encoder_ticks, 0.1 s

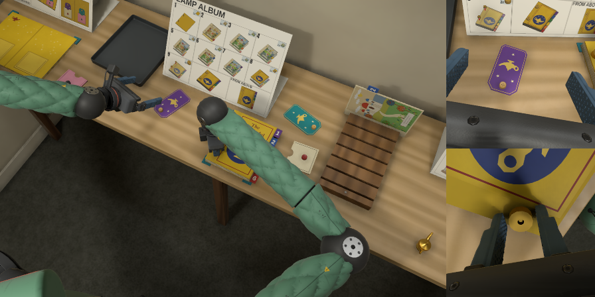R joints 86 29 -80 104 -92 98 128, 731 1 37, 0 0 -100, -80 -60 0, 33. L joints -28 131 29 131 47 -36 -91, 737 249 180, 80 -19 -58, -23 -97 0, 110. Torso joints 459. Base. Camera 229 -347 1193, 39 25 -89, 49 -87 -3
3027,2374,1133,3235,1004,3165,3506,33,1724,3542,2374,3534,2588,1634,1017,110,459,0,0,2048

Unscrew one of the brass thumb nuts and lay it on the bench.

3037,2375,1127,3236,1012,3161,3643,0,1730,3544,2373,3533,2596,1637,1013,110,455,0,0,2048
